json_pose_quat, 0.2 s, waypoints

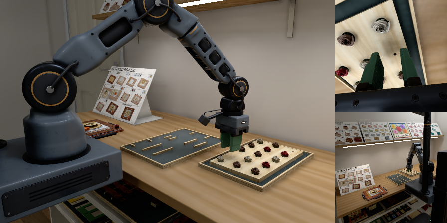R 532 -190 861, 0 0 -100, 18 98 0, 30. Base. Camera -180 -663 1165, 66 71 -22, 73 -68 -1
{"arm": {"position": [0.532, -0.190, 0.861], "rotation": [0.000, 0.092, 0.996, 0.002], "gripper": 0.030}, "base": [0.000, 0.000, 0.000]}

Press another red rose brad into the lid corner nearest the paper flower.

{"arm": {"position": [0.537, -0.243, 0.861], "rotation": [0.001, 0.092, 0.996, 0.000]}}
